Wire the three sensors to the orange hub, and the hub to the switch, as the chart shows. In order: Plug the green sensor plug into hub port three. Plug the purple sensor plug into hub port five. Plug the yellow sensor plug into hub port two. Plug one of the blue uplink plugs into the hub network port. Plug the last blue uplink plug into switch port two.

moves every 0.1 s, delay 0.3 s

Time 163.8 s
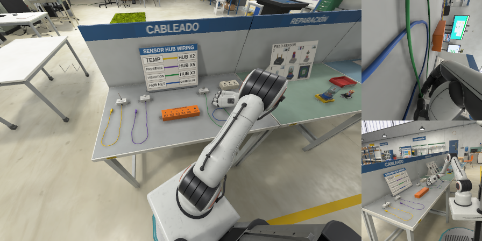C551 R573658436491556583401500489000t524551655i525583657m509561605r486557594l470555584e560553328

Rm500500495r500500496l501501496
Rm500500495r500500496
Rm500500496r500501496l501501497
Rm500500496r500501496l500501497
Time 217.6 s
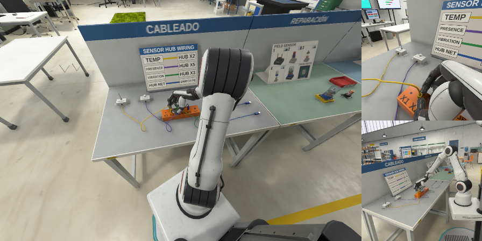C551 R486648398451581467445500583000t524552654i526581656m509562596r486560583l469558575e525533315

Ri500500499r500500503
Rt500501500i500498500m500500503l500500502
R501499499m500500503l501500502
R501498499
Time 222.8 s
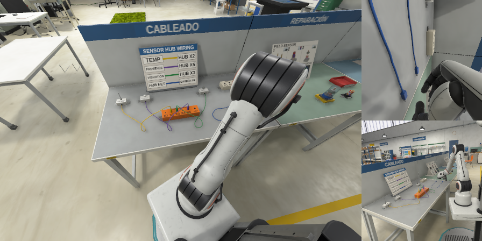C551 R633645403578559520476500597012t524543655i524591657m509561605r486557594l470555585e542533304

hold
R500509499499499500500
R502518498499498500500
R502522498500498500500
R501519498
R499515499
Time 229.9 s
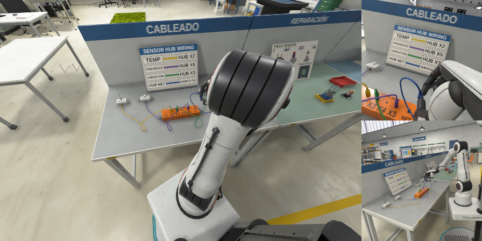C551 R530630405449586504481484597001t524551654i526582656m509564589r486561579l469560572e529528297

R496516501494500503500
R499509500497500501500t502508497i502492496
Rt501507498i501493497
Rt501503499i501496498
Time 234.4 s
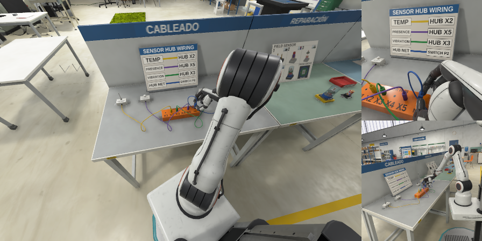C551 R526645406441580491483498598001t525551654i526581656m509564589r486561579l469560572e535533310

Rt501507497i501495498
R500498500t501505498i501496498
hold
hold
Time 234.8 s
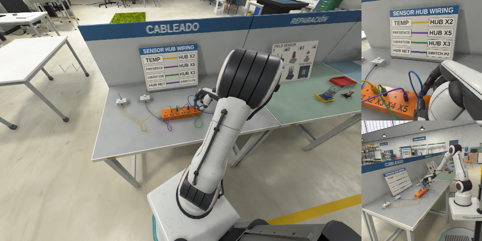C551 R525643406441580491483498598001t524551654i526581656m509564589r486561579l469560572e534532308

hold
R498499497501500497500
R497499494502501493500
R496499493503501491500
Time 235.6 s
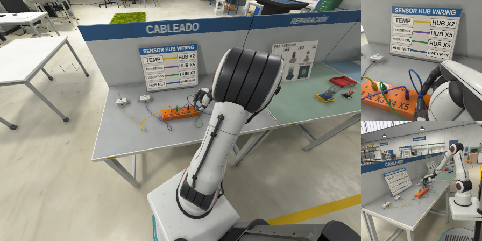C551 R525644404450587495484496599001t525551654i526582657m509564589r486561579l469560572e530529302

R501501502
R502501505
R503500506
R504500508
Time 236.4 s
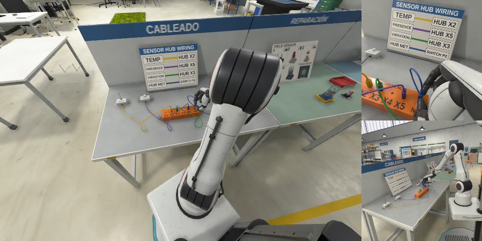C551 R527645408455589496483496599001t525551654i526582657m509564589r486561579l469560572e530530303

R504499509
R504499509
R504499508
R502499505
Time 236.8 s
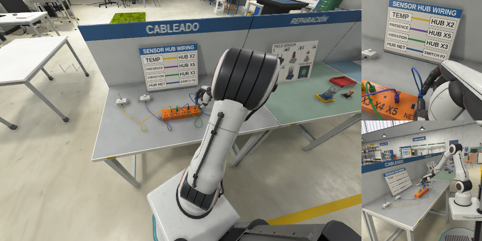C551 R529645412455589496483496599001t525551654i526582657m509564589r486561579l469560572e531531307

hold
hold
hold
R499498497501501499500
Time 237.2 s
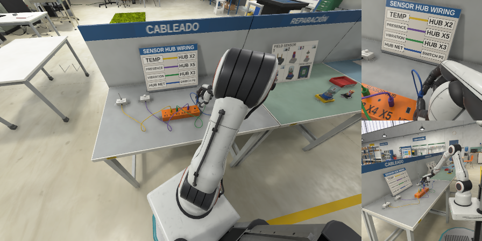C551 R530645414455589496483496599001t525551654i526582657m509564589r486561579l469560572e532532309

R498497494
R496497490
R495497488
R494498487
R493499487i500495498
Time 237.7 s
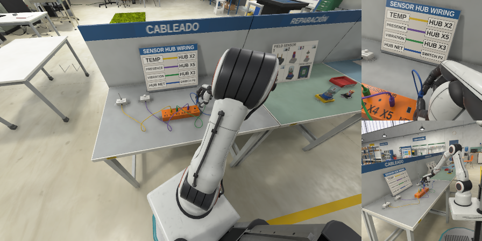C551 R529644413456590497484495599001t525551654i526582657m509564589r486561579l469560572e531531306

R494500489i500496498
R496500492
R498499495
hold
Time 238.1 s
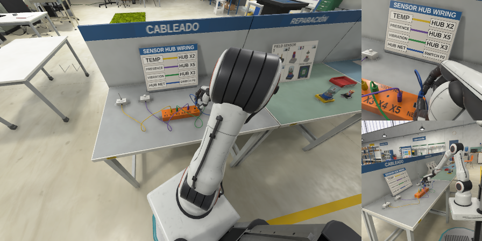C551 R527644408456590498484495599001t525551654i526582657m509564589r486561579l469560572e529529302

hold
hold
R500501500500498501500t501507497i501494497
R500501500500497502500i501493497
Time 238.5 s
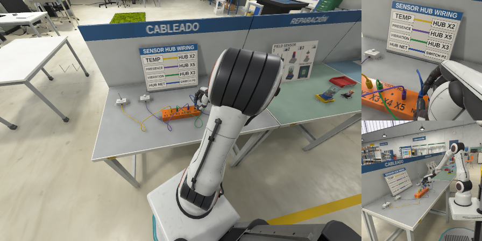C551 R526644406456590498484495599001t525551654i526582657m509564589r486561579l469560572e528529301

R499502499
R499502499500499501500
R499502499
R500502500
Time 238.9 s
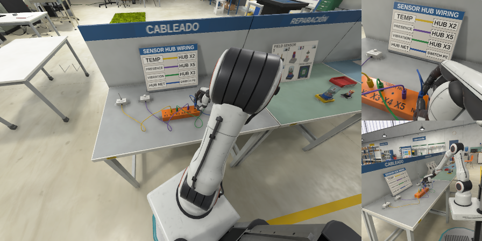C551 R526645406455589496482495598001t525551654i526582656m509564589r486561579l469560572e529530302

R500502500
R500502499
R500502499
R499502499
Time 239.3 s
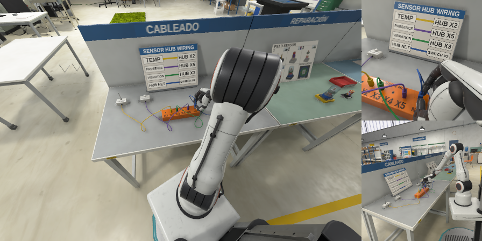C551 R526646406454589496481495598001t525551654i526582656m509564589r486561579l469560572e530530304

Rt501508496i501493497
Rt501510496i502491497
Rt501511495i502490496
Rt501513494i502488494
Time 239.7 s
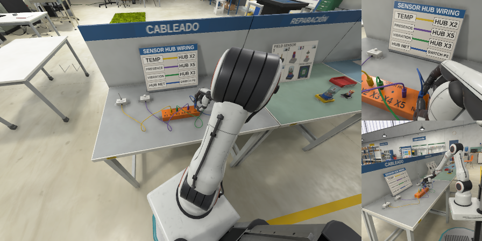C551 R526646406454589496481495598001t525551654i526582656m509564589r486561579l469560572e530530304

Rt502514493i502487493
R499501499t502518491i503483491
R499503499t503519491i504482491
R499506498t503519490
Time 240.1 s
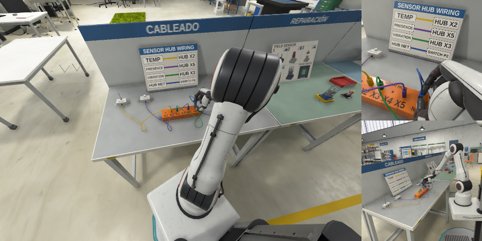C551 R526646406454589496481495598001t525551654i526582656m509564589r486561579l469560572e530530304

R498507498i503482490
R497507498
R497508498
R497509498t501519491
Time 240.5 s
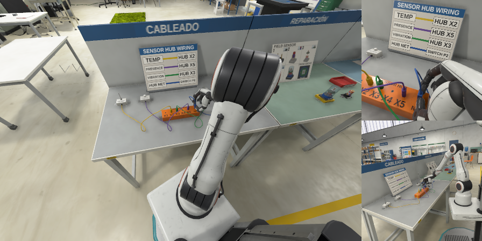C551 R526647406454589497482494598000t527551653i531581656m509564589r486561579l469560572e530530305

R497509498
R497509498
R497510498
hold
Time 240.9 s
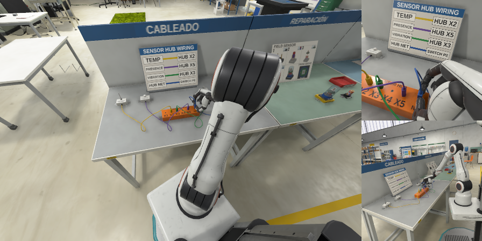C551 R526648406454589497482494598000t527551653i531581656m509564589r486561579l469560572e531530305

hold
R497510498
hold
hold
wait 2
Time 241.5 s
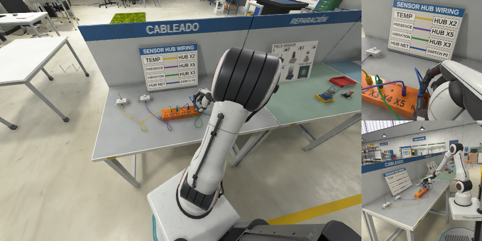C551 R526648407454589497482494598000t527551653i531581655m509564589r486561579l469560572e531530305

R496511498
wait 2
R497509498
R498508498
R498510498
R497511498
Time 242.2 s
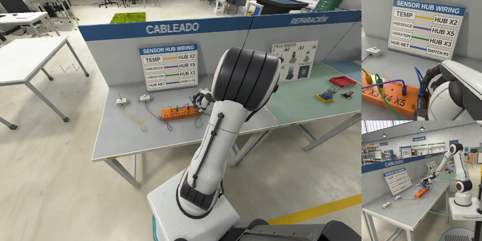C551 R526650406454589497482494598000t526552653i531581656m509564589r486561579l469560572e531531306

hold
R497511498
hold
hold
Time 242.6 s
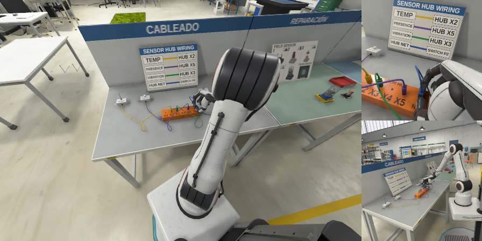C551 R526650407454589497482494598000t526552652i531582656m509564589r486561579l469560572e531531306

R497511498
hold
hold
R497511498
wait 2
R498503499t500509497i498489495
R498504498t499500500i500499500
R497504498t500499500i500501500
R498501498t501498500i501502500
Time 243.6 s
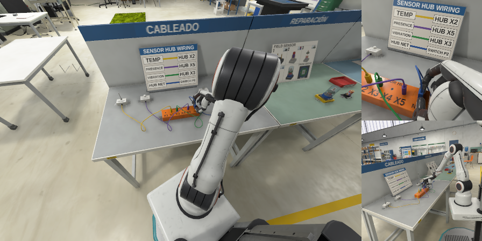C551 R526650406454589496482495598000t526552653i531582656m509564589r486561579l469560572e531531306

Rt501497500i501502500
Rt500497500i500502500m500500501r500500501l500500501
Rt500497500i500502500
hold
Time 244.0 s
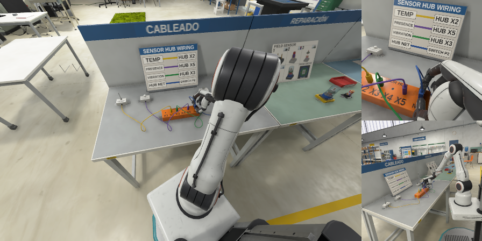C551 R526650406454589496481495598003t526550652i531584656m509564589r486561579l469560572e531531306

Rt500498501
hold
R499499499
R499496500i500499500
R499493500t499499501
R500491500t499500501i498501500m500498506r500499502l501497503
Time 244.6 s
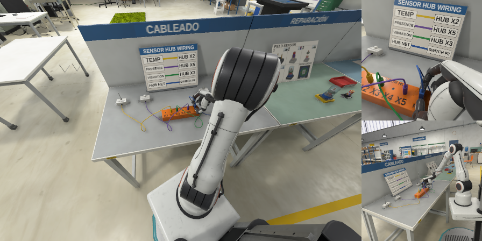C551 R525650406454589496481495598007t526547652i531586656m509564589r486561580l468560573e531531306

R500491500i497502501m500499508r500497508l500499505
R500494500t499500501i496502501m500500508r500498505l501497507
Rt499499501m500500508r500496506l501499503
Ri497501500m500499507r500497505l500500503
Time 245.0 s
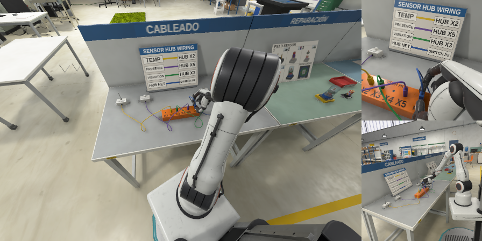C551 R525647406454589496481495598007t525546654i529587656m509563595r486560583l469558576e530530304

Rt499503501i498497500m500499506r500499507l501499505
Rt500505500i499495500
Rt500505500
Rt500504500i500495500m500500501
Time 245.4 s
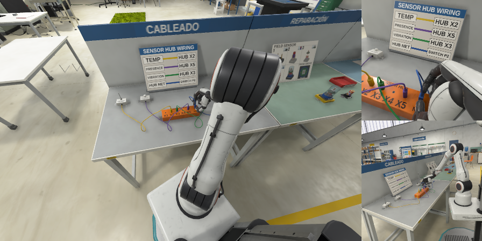C551 R525647406454589496481495598007t524546655i525588657m509562604r486556591l469557581e530530304

Rt500498499i500499499
Rt501505497i502493496m500500498r500500498l500500498
Rt502513493i503486492m500499495r500500496l501500496
Rt502519491i503482490r500500496l501501496
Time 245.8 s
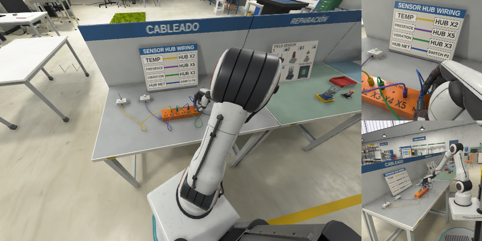C551 R525646406454589496481495598001t524550655i525583657m509562605r486557594l470556584e530530304

Rm500500495r500500496l501501496
Rt503519491i504482490m500500495r500500496l501501496
Rr500500496
Rm500500496r500501496l500501497
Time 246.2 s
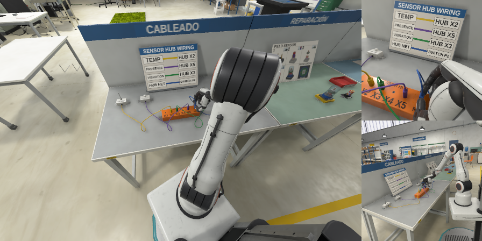C551 R525647406454589496481495598000t524551654i526582656m509561600r486557590l470556580e530530304

Rt501518491m500500496r500501496l500501497
hold
R498501499m500501496r499501496l500501497
R498504499
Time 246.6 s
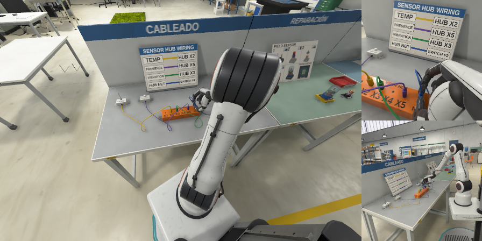C551 R525647406454589496482495598000t526551654i532581656m509561594r487557584l470558576e530530304

R497507499
R497509499t501518491m500502498r500502499l500501499
R497509499
R497509499
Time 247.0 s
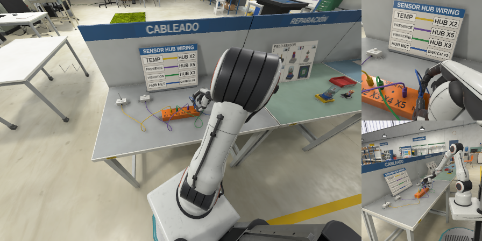C551 R525647406454589496482495598000t526551653i532581656m509562590r486558581l469559573e530530304

R497509499i497483491r499502499
R498510499
hold
hold
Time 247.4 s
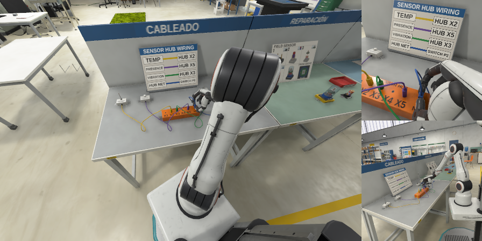C551 R525648407454589497482494598001t526550653i532581655m509564589r486560580l469560572e530530305

R498507499
R498507499
R498508499
R498509499
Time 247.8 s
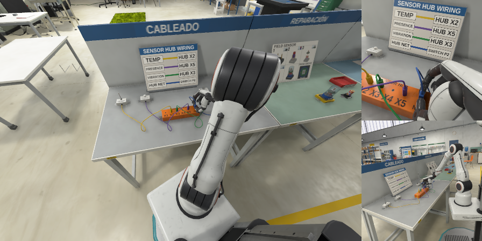C551 R525649406454589496482495598001t526551653i530581655m509564589r485561580l469560572e531531306

hold
hold
hold
R499501499
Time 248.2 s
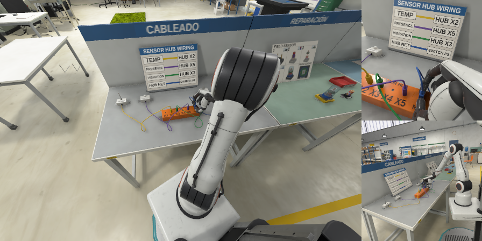C551 R525650407454589496482495598001t526551653i530581655m509564589r485561580l469560572e531531306

R499502499
R499502499
R500501499
R500500499
hold
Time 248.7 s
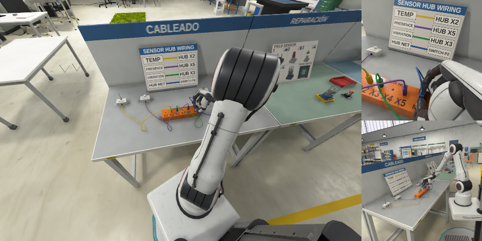C551 R525650406454589496482495598000t525551654i530581656m509564589r485561580l469560572e531531306

hold
R499499499
hold
hold
R500498499
R500497499
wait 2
Rt502514494i499485492
Rt500505498i499495498
Rt501499500i501500500
Rt501499500i502501500
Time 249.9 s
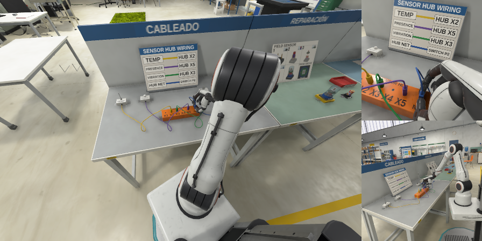C551 R525649406454589496482495598000t525551654i530581656m509564589r485561580l469560572e531531305

Rt501498499i501502499
Rt500498499i500502499
Rt500494500i500506499m500499503r500499502l500499502
Ri498507500m500499508r500500505l500500504
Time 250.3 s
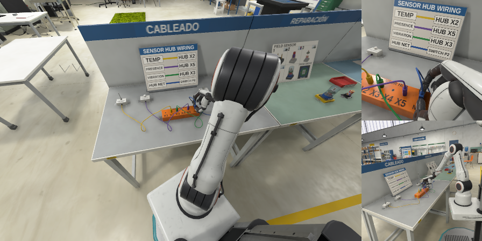C551 R525649406454589496481495598003t525549655i530583657m509564589r485561580l469560572e531531305

Ri497505501m500499508r500498505l500498505
Rm500500509r500498509l501497508
Ri497500500m500499508l501498505
Rm500499507r500499507l501500504
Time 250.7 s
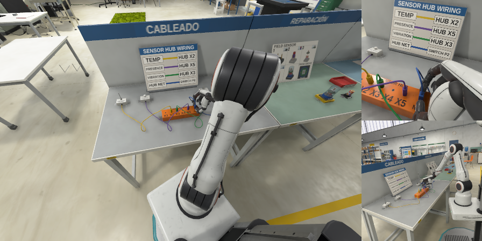C551 R525649406454589496481495598011t525544654i529590656m509563594r486560583l468559575e531531305

R500498499r500500503l501500502
R500497500r500500502
R501496500m500500501r500499501l500499502
R502493500r500499501l500499502
